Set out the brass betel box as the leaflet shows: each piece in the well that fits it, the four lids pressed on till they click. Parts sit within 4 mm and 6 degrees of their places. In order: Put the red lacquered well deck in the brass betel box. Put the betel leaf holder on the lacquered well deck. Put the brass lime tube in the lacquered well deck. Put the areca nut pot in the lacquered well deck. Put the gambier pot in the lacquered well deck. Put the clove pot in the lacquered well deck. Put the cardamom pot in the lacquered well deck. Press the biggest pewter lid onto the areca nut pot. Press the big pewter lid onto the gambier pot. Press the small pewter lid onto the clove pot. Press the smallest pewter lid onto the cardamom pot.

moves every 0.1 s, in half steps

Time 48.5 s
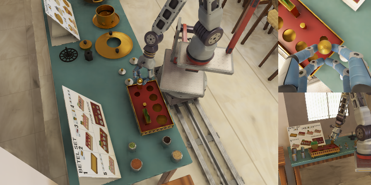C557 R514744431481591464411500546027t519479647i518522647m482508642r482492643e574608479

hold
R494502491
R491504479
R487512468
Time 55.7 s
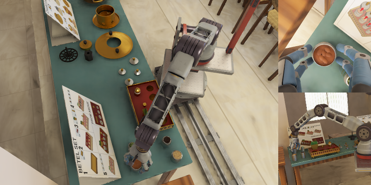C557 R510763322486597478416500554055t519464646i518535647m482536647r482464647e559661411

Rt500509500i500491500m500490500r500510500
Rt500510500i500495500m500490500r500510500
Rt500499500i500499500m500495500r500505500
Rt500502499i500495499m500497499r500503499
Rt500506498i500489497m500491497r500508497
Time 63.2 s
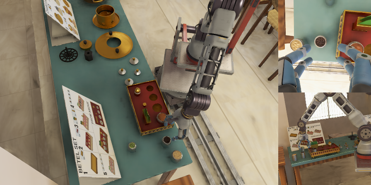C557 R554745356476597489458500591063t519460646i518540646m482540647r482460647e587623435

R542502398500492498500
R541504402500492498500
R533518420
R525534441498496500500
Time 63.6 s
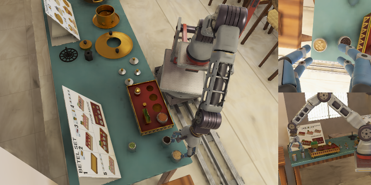C557 R562747338477597489454499589064t518460646i518540646m482540647r482460647e590632423

R513538467
R506530487
R502516498
hold
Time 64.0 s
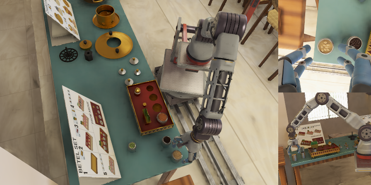C557 R563752335477597488453500588064t518460646i518540646m482540647r482460647e591637418

hold
R492508499t500502500i500498500m500498500r500502500
R486520498t500505500i500495500m500495500r500505500
R481536495
R483544495t500505500i500495500m500495500r500505500
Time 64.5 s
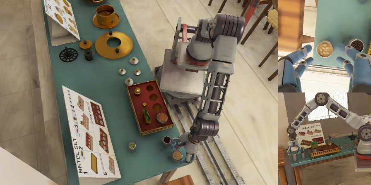C557 R561756334477597488453500588057t518463646i518536647m482537647r482463647e589639416

R488544498i500495499m500495499r500505499
R496532499t500501500i500499500m500499500r500502500
R500516500t500502500i500497500m500497500r500504500
R500506500t500501500i500501500m500500501r500499500
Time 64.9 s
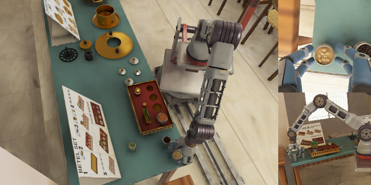C557 R559763334477597488453500588051t518466646i518533646m482534647r482467647e588642413

hold
Rt500501500i500499500m500498500r500502500
Rt500505500i500495500m500495499r500506500
Rt500508500i500491500m500491499r500510500
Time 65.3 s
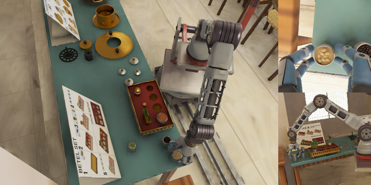C557 R559763334477597488453500588050t518467646i518533646m482533647r482468647e588642413

Rt500510500i500489500m500490500r500506500
Rt500499500i500496500m500495500r500505500
Rt500502499m500498499r500503499
Rt500506498i500492498m500493498r500509498
Rt500511497i500488496m500488496r500514495
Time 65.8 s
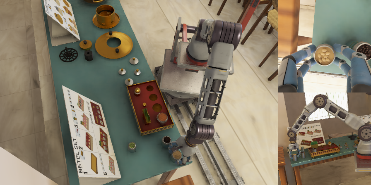C557 R559763334477597488453500588039t518473646i518527647m482526646r482474647e588642413

Rt500508498i500490497m500491498r500511497
Ri500489497m500491497
Rt500507498
Rt500508498m500490497r500510497
Ri500488497r500511497
R500496500
R500486500m500489498
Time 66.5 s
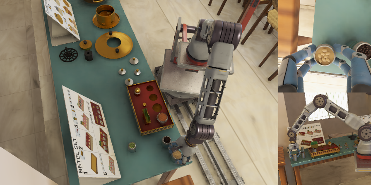C557 R559763334477597488453500588038t518473646i518527646m482526646r482475646e588642413

R501472504i500487496m500489497r500512497
R497448519t500509498
R492428538500502500500
R490414560500504500500t500510497i500485496m500487496r500514496
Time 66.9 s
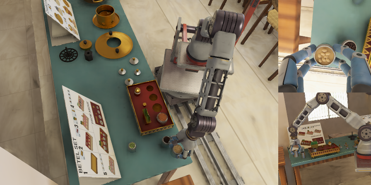C557 R558752339477597488454500589037t519473646i518527646m482525646r482475646e588636419

R488416575500506500500
R485428592500506500500
R481450605502508500500
R480472613502508500500
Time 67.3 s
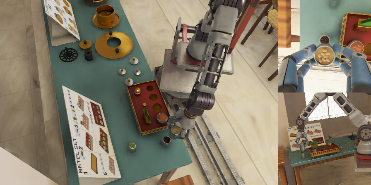C557 R555738359477597489458501591037t519474646i518527646m482525646r482476646e589622436

R479488617502510500500
R479496619502510500500
R479498619502510500500
R479500619500508500500
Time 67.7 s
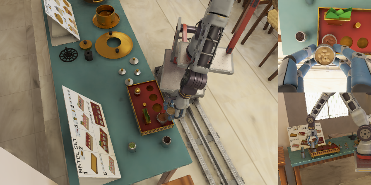C557 R550738383476597490464501593037t519474646i518527646m482525646r482476646e589613452

R479502617500508500500
R482516602502508500500
R487532579
R493538546502504502500
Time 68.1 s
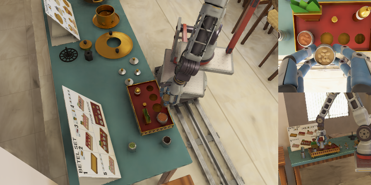C557 R547741401476597491468501595037t519474646i518527646m482525646r482476646e589609462

R497530519
R500518502
hold
hold
hold
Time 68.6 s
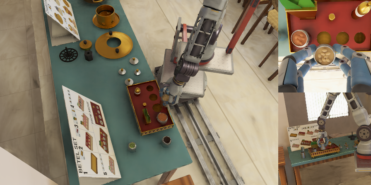C557 R547745403475597492469500595037t519474646i518527646m482525646r482476646e587610460

R489500496
R476502492
R459508486500500498500
R453514483
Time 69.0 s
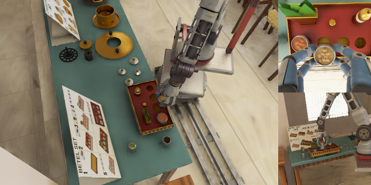C557 R541746401476597492469500595037t519474646i518527646m482525646r482476646e585611458

R463526486
R483532493
R496530499
R500522500
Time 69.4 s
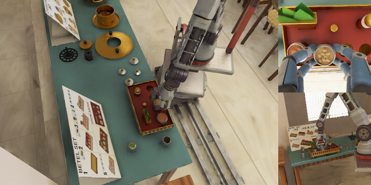C557 R537752400476597492469500595037t519474646i518527646m482525646r482476646e580614453

R502512502
hold
R500500500
Ri501485496m501487496r501513496
R500500500i501485496m501487496r501513496
R500510500i501485496m501487496r501513496
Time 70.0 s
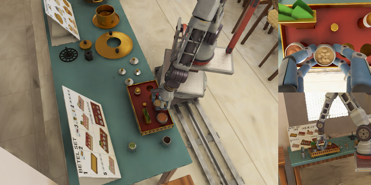C557 R537754400476597492469500595037t519474646i518527646m482525646r482476646e579615451

R500522500i501485495m501487496r501513496
R500526500i501485495m501487496r501513496
R500522500t499507498i501489497m501490497r501510497
R500514500t500503499i500496499m500497499r500504499
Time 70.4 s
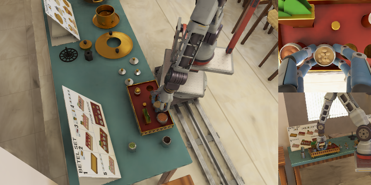C557 R537758400476597492469500595037t519474646i518527646m482525646r482476646e577617448

Rt500499500i500501500m500501500r500499500
hold
Rt500499500i500501500m500501500
Rm500502500r500498500
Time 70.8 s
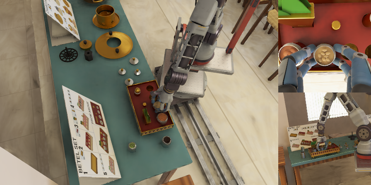C557 R537758400476597492469500595041t519472646i518529646m482526645r482475646e577617448

Rt500497500i500502500m500504501r500496501
Rt500497500i500503500m500505501r500495501
Rm500506501r500494501
Rt500499500i500501500r500494501
Rt500501500i500499500m500506501r500494501
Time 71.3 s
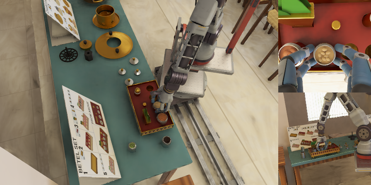C557 R537759400476597492469500595047t519469646i518532646m482528645r482473646e577617448

R500502500r500494501
Rm500506502
Rr500494501
hold
Rm500507502
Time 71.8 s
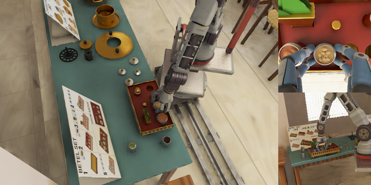C557 R537758399476597492469500595045t519470646i518531646m482528646r482469646e577617448

R500494502r500496501
R500480500r500497501
R499456496r500501500
R502438488500498500500t500498500i500502500m500500499r500500499
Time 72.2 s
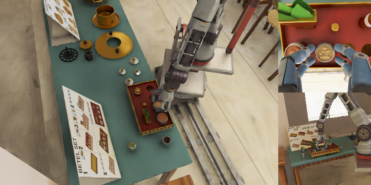C557 R537752399476597492469500595045t519470646i518531646m482535647r482467647e579616451

R512440460500494500500t500494500i500506500m500502499r500497499
R521458428502492500500r500496500
R525478405502490500500
R528492398500490500500
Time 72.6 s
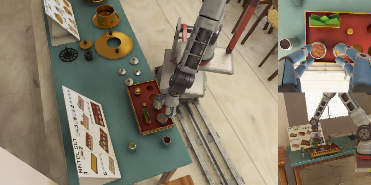C557 R542745384476597491463499593056t519464646i518536646m482536646r482464646e583615450

R528500396498488500500
R530502396498488500500
R528500396498488500500
R528504400498490500500
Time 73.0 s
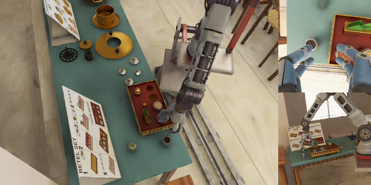C557 R548745363477597489456500590056t519464646i518536646m482536646r482464646e585621439

R523520419500492500500
R517536443500494500500
R507536468
R502528488498498500500
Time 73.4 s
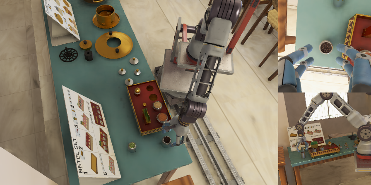C557 R551751352477597488453500588056t519464646i518536646m482536646r482464646e585628429

R500514498
hold
hold
R500500500
R500502500t500501500i500499500m500498500r500502500
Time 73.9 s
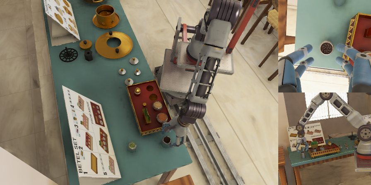C557 R551752352477597488452500588056t519464646i518536646m482536646r482464646e585629428

R494510501t500505500i500495500m500495500r500505500
R490520502
R486536500t500505500m500495500r500505500
R486546500t500502500i500497500
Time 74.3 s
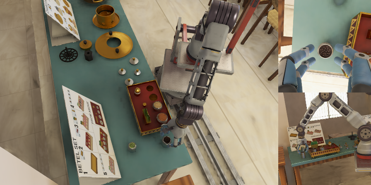C557 R549758352477597488453500588047t519469646i518532646m482531647r482469647e583631426

R490544502t500505499i500492499m500491498r500509498
R496530503t499500500i500500501m500499500r500501500
R500516500i500500501
Rt500498501
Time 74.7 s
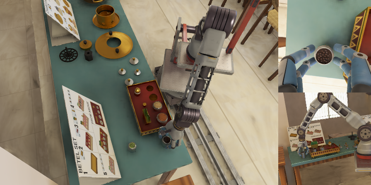C557 R548763352477597488453500588044t518470646i518530647m482529646r482471646e582634423

hold
Rt500501500i500498500m500499500r500502500
Rt500505500i500494500m500495500r500505500
Rt500508500i500491500m500491500r500509500
Rt500511500i500489500m500489500r500510500
Rt500505500i500494500m500495500r500505500
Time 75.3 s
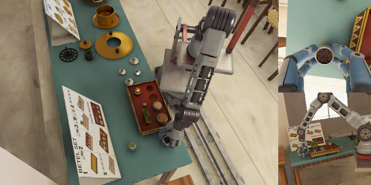C557 R548763352477597488453500588033t518475647i518524647m482524647r482476647e582634423

Rt500502499i500496498m500498499r500502499
R500502500t500505497i500491496m500492497r500508497
Rt500510496i500485494m500487495r500513495
Rt500511496i500484495m500485495r500515495
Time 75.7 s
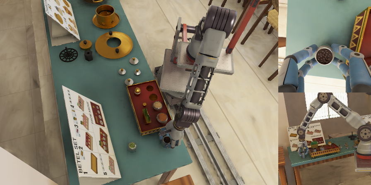C557 R548763352477597488453500588030t519477646i518522646m482522646r482478646e582634423

hold
Rt500508498i500487497m500489497r500512497
Rt500506498i500490497m500492497r500510497
hold
R500498500m500492498
R500488500
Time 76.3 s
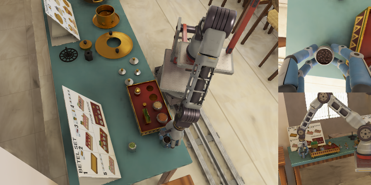C557 R548763352477597488452500588029t519477646i518522646m482521646r482478646e582634423

R500474500
R500450500
R500428502
R498408514500502500500t499507498i500488496m500489496r500512496
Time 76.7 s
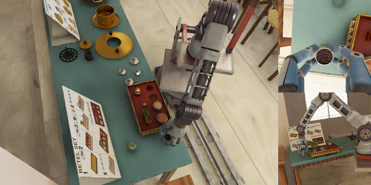C557 R548754353477597488452500588029t519477646i518522646m482521646r482478646e583630427

R497404531t499509498i500486496m500488496r500513496
R494424562500504500500t499510497i500485495m500486495r500515495
R493454590500508500500m500487496
R491480607500510500500
